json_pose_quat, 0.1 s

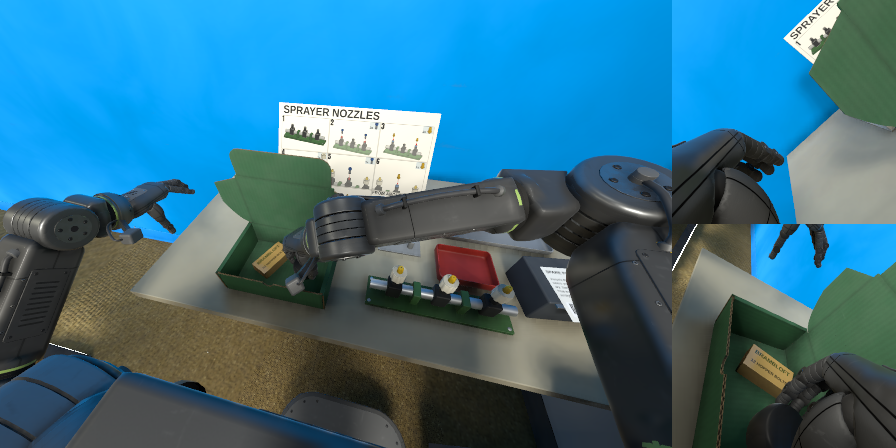R 350 137 102, 0 -1 -100, 55 84 -1, 41, tips 12 13 104, 18 66 105, 4 68 105, -10 63 102, -23 64 92. L 418 454 127, 42 0 -91, -91 0 -42, 81, tips 13 10 103, 18 -89 104, 3 -89 105, -11 -90 102, -24 -88 86. Base. Camera 130 21 484, 66 15 -73, 22 -98 0
{"right": {"position": [0.350, 0.137, 0.102], "rotation": [0.000, -0.286, -0.958, 0.007], "gripper": 0.041, "thumb": [0.012, 0.013, 0.104], "index": [0.018, 0.066, 0.105], "middle": [0.004, 0.068, 0.105], "ring": [-0.010, 0.063, 0.102], "little": [-0.023, 0.064, 0.092]}, "left": {"position": [0.418, 0.454, 0.127], "rotation": [0.151, -0.690, 0.691, -0.154], "gripper": 0.081, "thumb": [0.013, 0.010, 0.103], "index": [0.018, -0.089, 0.104], "middle": [0.003, -0.089, 0.105], "ring": [-0.011, -0.090, 0.102], "little": [-0.024, -0.088, 0.086]}, "base": [0.000, 0.000, 0.000]}

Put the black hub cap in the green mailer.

{"right": {"position": [0.349, 0.143, 0.100], "rotation": [0.002, -0.279, -0.960, 0.004], "gripper": 0.026, "thumb": [0.012, 0.028, 0.102], "index": [0.017, 0.059, 0.104], "middle": [0.003, 0.063, 0.104], "ring": [-0.011, 0.061, 0.102]}, "left": {"position": [0.418, 0.453, 0.127]}}
